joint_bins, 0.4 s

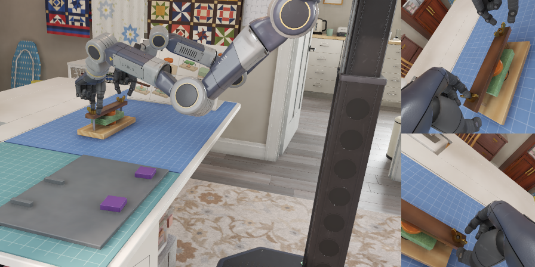R joints 5 46 -32 69 6 -73 31, 650 -86 121, 4 4 -100, 100 -7 4, 15, tips 15 26 124, 15 67 125, 7 43 74, -10 40 66, -22 39 59. L joints 11 48 -24 59 38 -70 -32, 649 110 106, 3 -2 -100, -76 65 -4, 23, tips 15 -20 125, 15 -73 125, 7 -43 74, -10 -40 66, -21 -39 59. Torso joints 564. Base. Camera 31 1125 435, 24 -91 -32, -96 -28 6

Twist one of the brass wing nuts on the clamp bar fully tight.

140 131 128 125 170 136 60 38 128 128 128 128 128 128 128 128 128 128 128 128 128 128 128 128 128 128 128 128 128 128 79 128 128 128 128 128 128 128 128 128 128 128 128 128 128 128 128 128 128 128
